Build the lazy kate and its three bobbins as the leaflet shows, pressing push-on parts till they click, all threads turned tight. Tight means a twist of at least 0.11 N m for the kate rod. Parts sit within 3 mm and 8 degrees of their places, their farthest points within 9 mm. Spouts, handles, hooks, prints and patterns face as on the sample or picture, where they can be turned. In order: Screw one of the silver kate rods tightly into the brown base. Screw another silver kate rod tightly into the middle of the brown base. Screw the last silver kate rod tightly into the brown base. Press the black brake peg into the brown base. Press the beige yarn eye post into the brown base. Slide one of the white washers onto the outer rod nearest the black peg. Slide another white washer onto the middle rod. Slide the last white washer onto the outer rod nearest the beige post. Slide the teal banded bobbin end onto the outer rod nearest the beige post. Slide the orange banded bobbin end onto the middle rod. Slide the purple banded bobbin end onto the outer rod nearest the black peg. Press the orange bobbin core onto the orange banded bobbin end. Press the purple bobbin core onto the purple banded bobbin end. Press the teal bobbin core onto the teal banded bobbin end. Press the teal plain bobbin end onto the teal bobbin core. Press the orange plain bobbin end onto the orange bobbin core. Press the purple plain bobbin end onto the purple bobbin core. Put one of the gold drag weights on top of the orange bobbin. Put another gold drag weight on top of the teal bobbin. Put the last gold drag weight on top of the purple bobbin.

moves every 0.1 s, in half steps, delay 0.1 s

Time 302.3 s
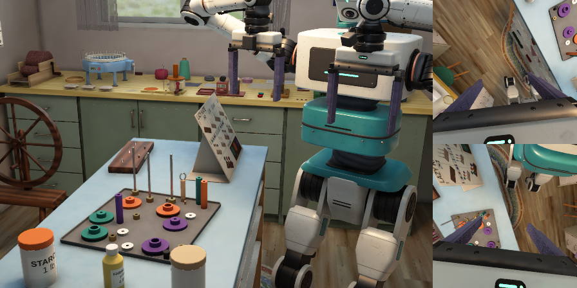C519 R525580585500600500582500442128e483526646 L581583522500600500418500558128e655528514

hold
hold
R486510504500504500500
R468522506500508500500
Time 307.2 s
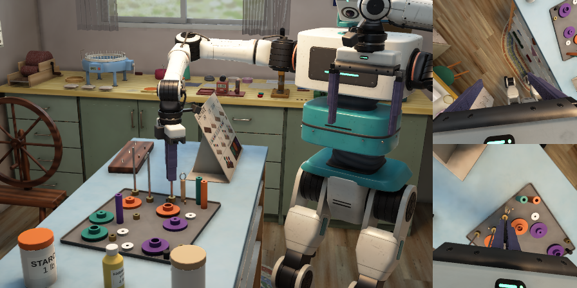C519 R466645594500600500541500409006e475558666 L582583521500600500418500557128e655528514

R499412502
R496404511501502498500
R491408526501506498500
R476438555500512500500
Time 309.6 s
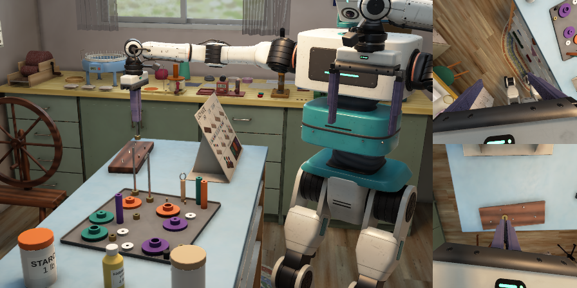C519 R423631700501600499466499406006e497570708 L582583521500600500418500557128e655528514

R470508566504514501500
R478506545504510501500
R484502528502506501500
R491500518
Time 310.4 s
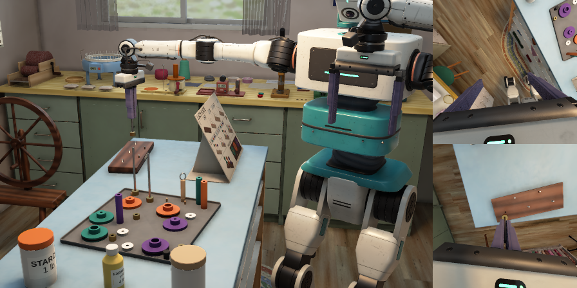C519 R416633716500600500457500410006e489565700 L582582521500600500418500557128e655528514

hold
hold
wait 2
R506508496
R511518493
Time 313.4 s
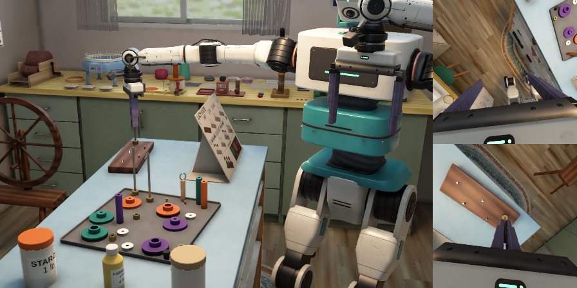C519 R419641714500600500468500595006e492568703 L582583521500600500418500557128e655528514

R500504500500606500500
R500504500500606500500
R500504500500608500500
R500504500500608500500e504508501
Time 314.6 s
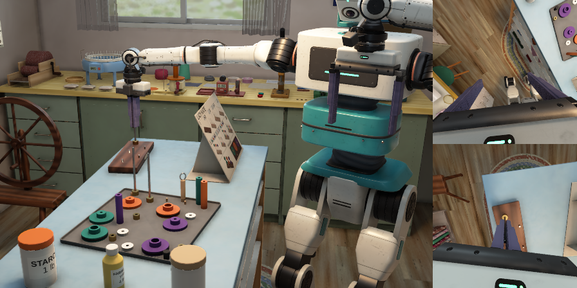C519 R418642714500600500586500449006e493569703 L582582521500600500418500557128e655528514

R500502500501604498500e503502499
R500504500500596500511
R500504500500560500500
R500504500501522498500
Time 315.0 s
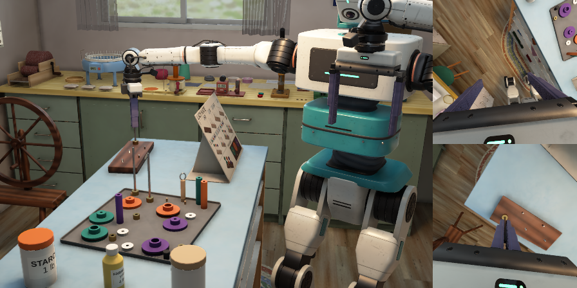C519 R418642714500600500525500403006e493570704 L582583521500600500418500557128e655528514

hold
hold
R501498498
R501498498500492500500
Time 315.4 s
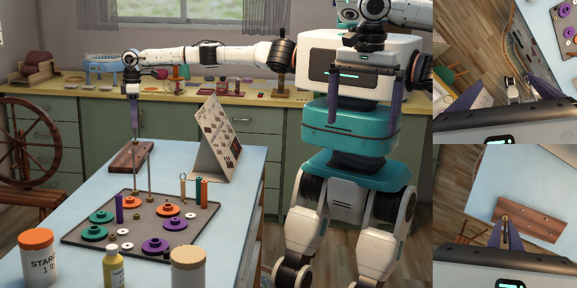C519 R418642714500600500515500401017e493569703 L582583521500600500418500557128e655528514

R500500500500452500500
R500500500500412500500
R500500500500396500500e498502499
R500500500500392500500
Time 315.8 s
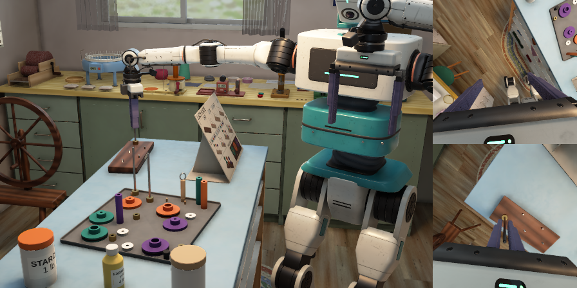C519 R418642714500600500548500412017e493569704 L582582521500600500418500557128e655528514

R500500500500392500500
R500500500500392500500e500504500
R500500500500392500500
R500500500500392500500
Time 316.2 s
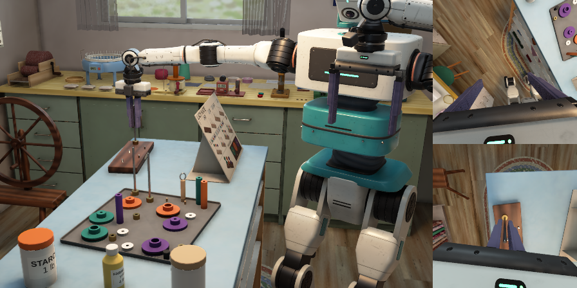C519 R418642714500600500597500477017e493569704 L582583521500600500418500557128e655528514

R499500502500392500500
R500500500500392500500e498504499
R500500500500392500500
R500500500500392500500
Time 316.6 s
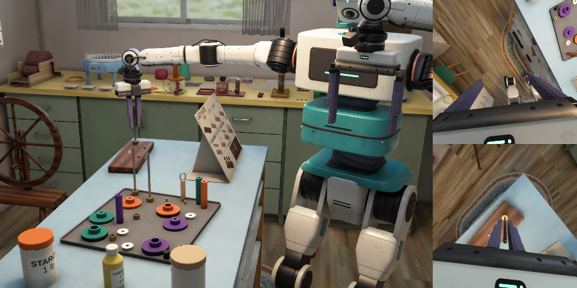C519 R419642714500600500583500556017e493569704 L582582521500600500418500557128e655528514

R499500502500392500500
R498500499500392500500e498500499
R501500498500392500500
R500500500500392500500
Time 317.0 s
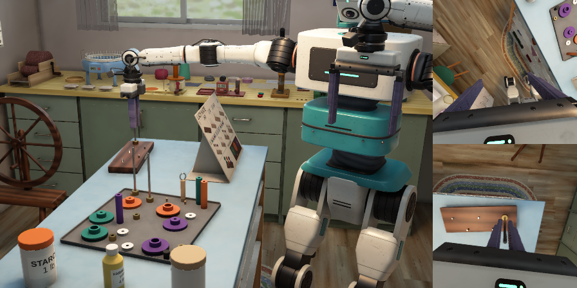C519 R418642714500600500514500599017e493569704 L582583521500600500418500557128e655528514

R500500500498392499500e497500497
R500500500500392500500
R500500500500392500500
R502500501500392500500
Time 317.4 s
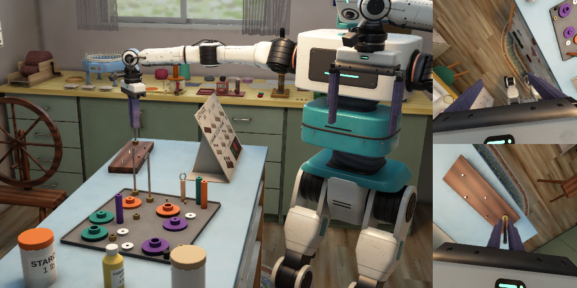C519 R418642714500600500436500577017e493569704 L582583521500600500418500557128e655528514

R500500500500392500500e498502499
R500500500500398500500
R500500500500438500500
R500500500501480498500
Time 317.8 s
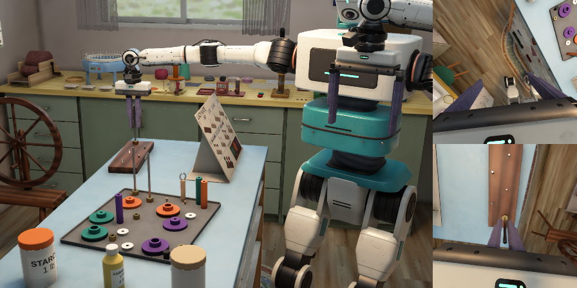C519 R418642714500600500400500506017e493569704 L582582521500600500418500557128e655528514

R500500500
R500500500500500500484
hold
hold
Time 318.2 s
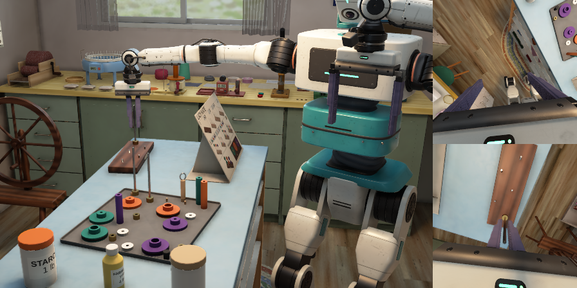C519 R419642714500600500400500497017e493568704 L582583521500600500418500557128e655528514

hold
R501500498500508500500
R500500500500546500500
R500500500500588500500e499504497
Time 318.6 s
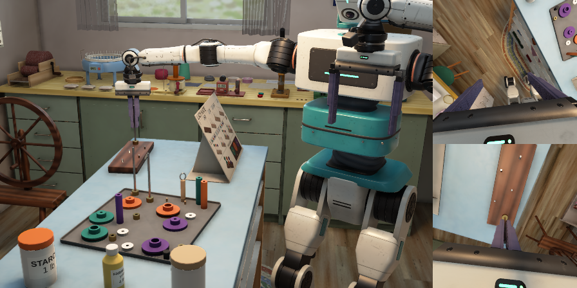C519 R419642714500600500400500499006e493569704 L582582521500600500418500557128e655528514

R500500500500606500500
R501500498500608500500
R500500500500608500500
R500500500500608500500e498504499
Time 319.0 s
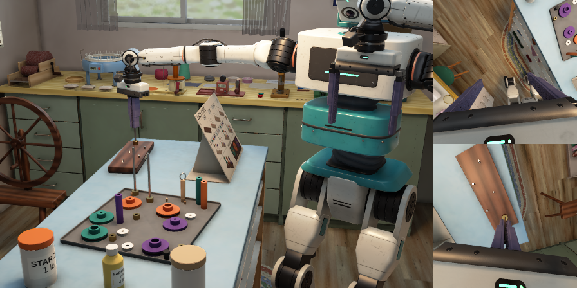C519 R419642714500600500426500567006e493569704 L582582521500600500418500557128e655528514

R500500500500608500500
R500500500500608500500
R501500498500608500500
R500500500500608500500e503508499
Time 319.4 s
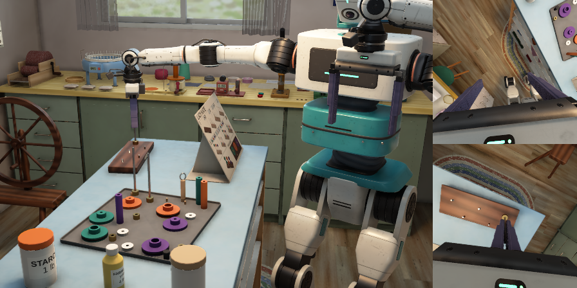C519 R419642714500600500500500600006e492569703 L582582521500600500418500557128e655528514

R500500500500608500500
R500500500500608500500
R500500500500608500500
R500500500500608500500
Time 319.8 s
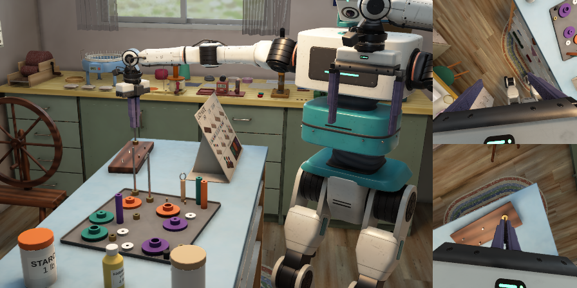C519 R419642714500600500574500567006e493569703 L582582521500600500418500557128e655528514

R500500500500608500500e502506501
R500500500500608500500
R500500500500608500500
R500500500500608500500
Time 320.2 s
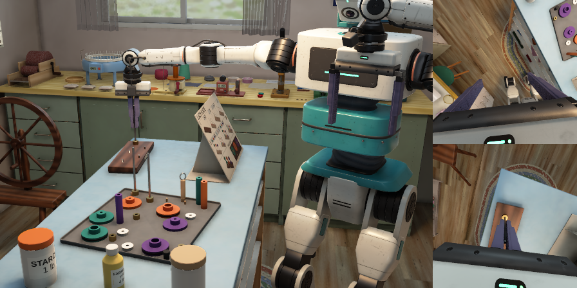C519 R418642714500600500600500491006e493570704 L582583521500600500418500557128e655528514

R500498500500608500500e500504500
R500498500500608500500
R500498500500608500500
R500498500500602500510
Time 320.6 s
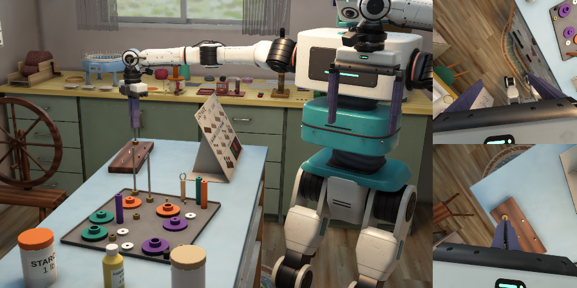C519 R418642714500600500560500420006e493570704 L582582522500600500418500557128e655528514

R500498500501562498500
R500498500500520500500
R501500498500504500500
hold
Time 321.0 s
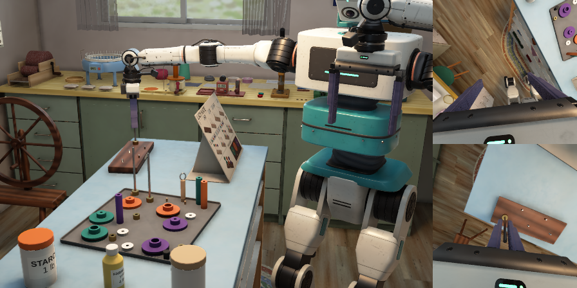C519 R418642714500600500516500401016e493569704 L582583521500600500418500557128e655528514

hold
hold
R500500500500452500500e500506500
R500500500500406500500
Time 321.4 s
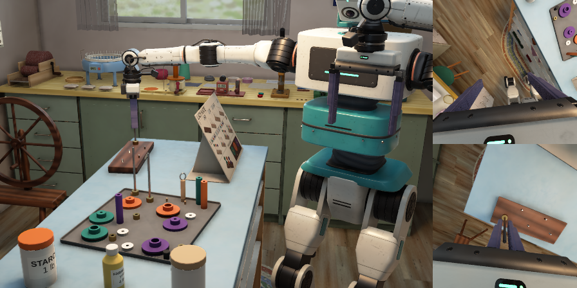C519 R418642714500600500520500402016e493569704 L582583521500600500418500557128e655528514

R500500500500394500500
R500500500500392500500
R500500500500392500500e498502499
R500500500500392500500
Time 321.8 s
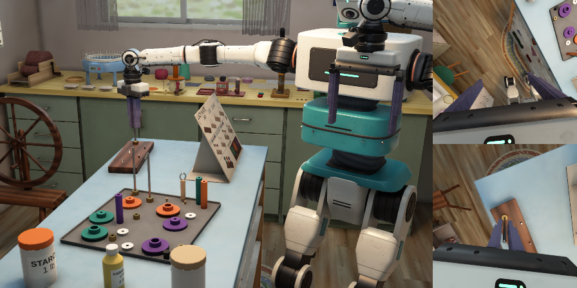C519 R419642714500600500586500448016e493569704 L582582521500600500418500557128e655528514

R500500500500392500500
R500500500500392500500
R500500500500392500500e500504500
R499500502500392500500
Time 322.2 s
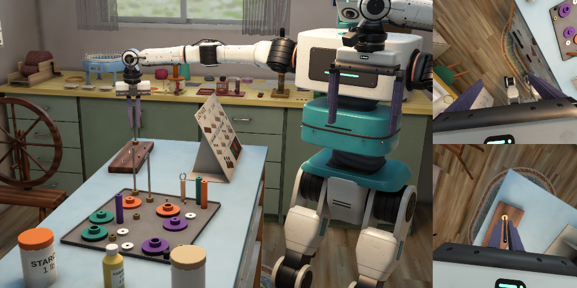C519 R419642714500600500596500528016e493569704 L582582521500600500418500557128e655528514

R500500500500392500500
R500500500500392500500
R500500500500392500500e502506501
R500500500500392500500
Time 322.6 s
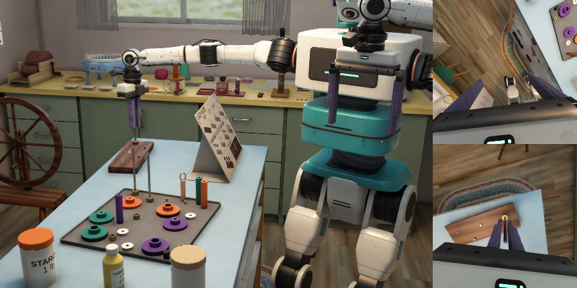C519 R419642714500600500543499590016e493569704 L582583521500600500418500557128e655528514

R500500500498392499500
R499500502500392500500
R498500499500392500500e501504498
R501500498500392500500
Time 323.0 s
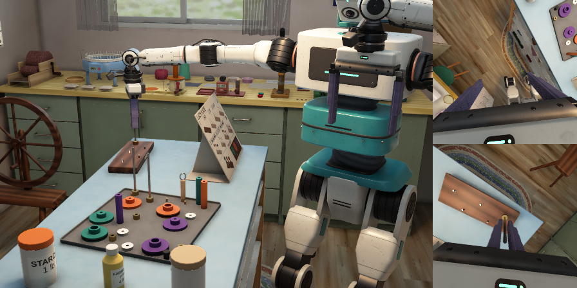C519 R419642714500600500462500593016e493569704 L582583521500600500418500557128e655528514

R500500500500392500500
R500500500500392500500
R500500500500392500500
R500500500500398500500e498504499
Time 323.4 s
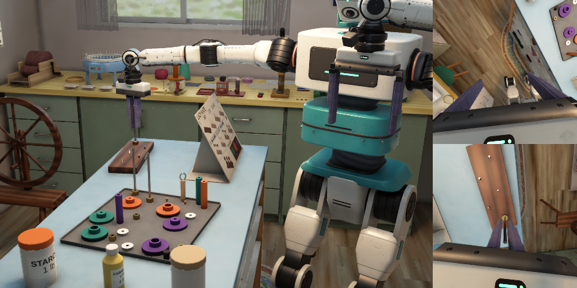C519 R419642714500600500406500535016e493569704 L582583521500600500418500557128e655528514

R500500500501438498500
R500500500500480500500
hold
R502500501500500500484
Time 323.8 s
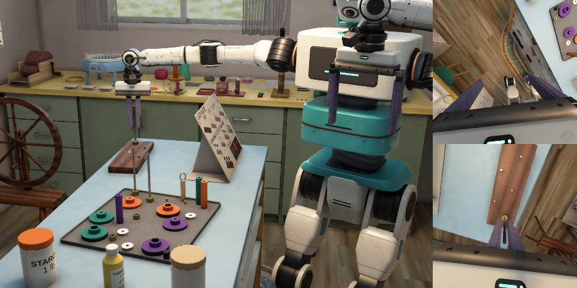C519 R418642714500600500400500496016e493569704 L582583521500600500418500557128e655528514

hold
R500500500
hold
hold
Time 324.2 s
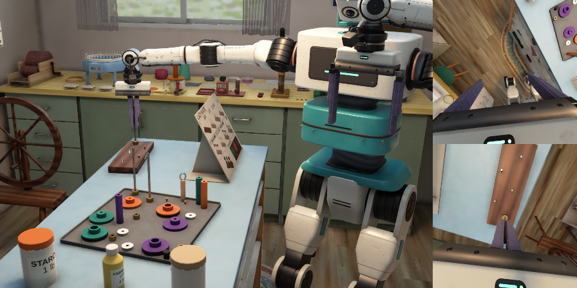C519 R418642714500600500400500496006e493569704 L582583521500600500418500557128e655528514

hold
R500500500500508500500
R500500500500546500500
R500500500500588500500
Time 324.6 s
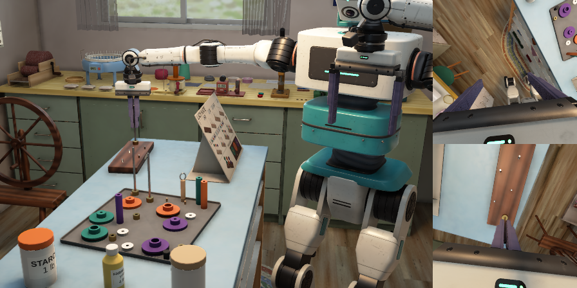C519 R418642714500600500400500504006e493569704 L582582521500600500418500557128e655528514

R500500500500606500500
R500500500500608500500e498502499
R500500500500608500500
R500500500500608500500
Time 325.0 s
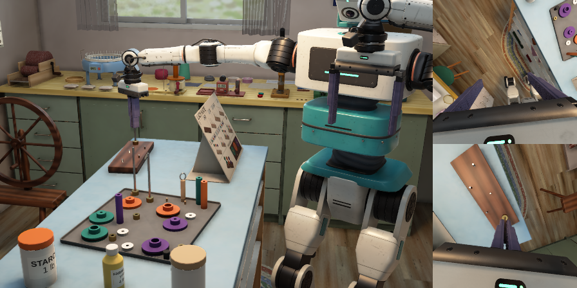C519 R418642714500600500433500575006e493569703 L582583521500600500418500557128e655528514

R500500500500608500500e503506499
R500500500500608500500
R500500500500608500500
R500500500500608500500
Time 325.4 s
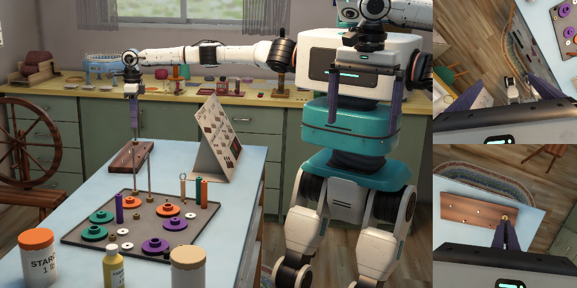C519 R418642714500600500510500599006e492569703 L582582522500600500418500557128e655528514

R501500498500608500500
R501500498500608500500e504508501
R501498498500608500500
R501498498500608500500
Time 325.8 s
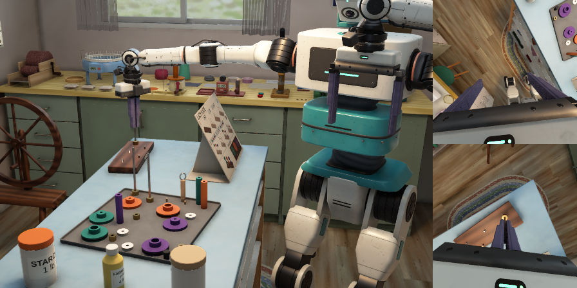C519 R418642714500600500581500559006e493569703 L582582522500600500418500557128e655528514

R501498498500608500500
R501498498500608500500
R501498498500608500500e497502501
R501498498500608500500
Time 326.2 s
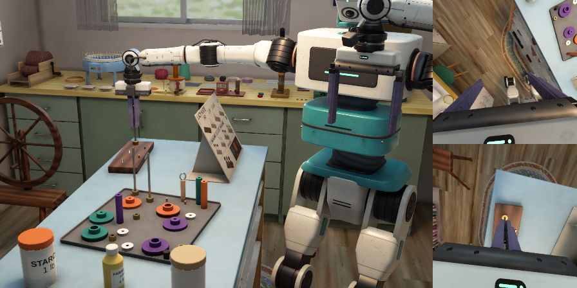C519 R419642714500600500598500480006e493569704 L582583522500600500418500557128e655528514

R501498498500608500500
R501498498501608498500e496500494
R501498498501608498500
R501498498500600500510
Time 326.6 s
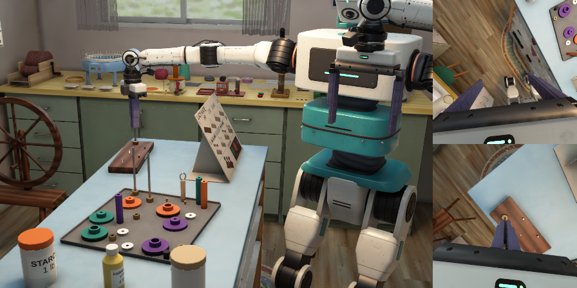C519 R419642714500600500551500414006e493570704 L582582522500600500418500557128e655528514

R500498500500562500500
R500498500501522498500
hold
hold
